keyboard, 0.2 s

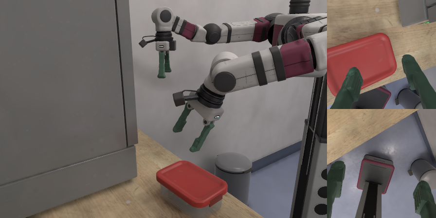R -1 204 1032, 0 100 0, 22 0 98, 100. L 55 299 634, -39 89 21, -54 -41 73, 60. Camera 506, -1 33 94, 100 3 0

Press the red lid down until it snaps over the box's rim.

esc
